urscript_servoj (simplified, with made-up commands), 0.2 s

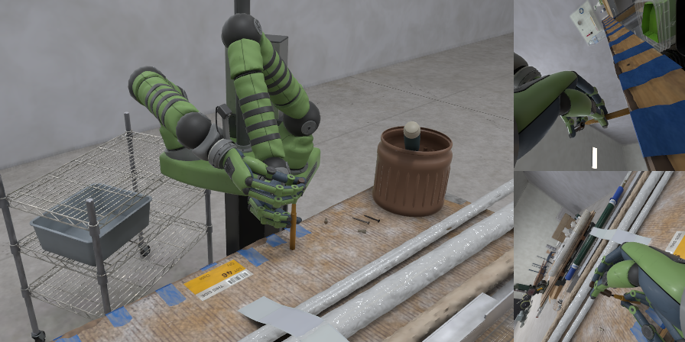R joints -25 69 30 46 5 25 42, 699 400 1238, -30 93 -23, 93 24 -27, 10, tips 15 30 147, 23 55 144, 7 55 144. L joints -48 49 -65 130 12 -72 -64, 685 384 1145, 62 78 3, -77 61 -18, 6, tips 14 -30 146, 22 -49 144, 6 -53 144. Torso joints 504. Camera 1561 626 1703, -84 -31 -44, -34 94 0
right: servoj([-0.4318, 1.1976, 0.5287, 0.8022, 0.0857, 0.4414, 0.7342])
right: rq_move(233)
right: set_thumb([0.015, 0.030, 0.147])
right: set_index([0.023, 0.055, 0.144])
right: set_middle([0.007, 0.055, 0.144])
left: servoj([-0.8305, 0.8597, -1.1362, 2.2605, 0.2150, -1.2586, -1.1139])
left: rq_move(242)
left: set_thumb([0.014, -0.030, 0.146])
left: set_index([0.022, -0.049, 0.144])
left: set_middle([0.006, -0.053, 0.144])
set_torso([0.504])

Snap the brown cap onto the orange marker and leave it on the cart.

right: servoj([-0.4132, 1.1844, 0.5469, 0.8443, 0.0883, 0.4108, 0.7133])
right: rq_move(255)
right: set_thumb([0.016, 0.043, 0.146])
right: set_index([0.022, 0.048, 0.141])
right: set_middle([0.005, 0.048, 0.141])
left: servoj([-0.8296, 0.8588, -1.1356, 2.2611, 0.2133, -1.2542, -1.1127])
left: rq_move(255)
left: set_thumb([0.016, -0.047, 0.145])
left: set_index([0.021, -0.040, 0.139])
left: set_middle([0.006, -0.046, 0.141])
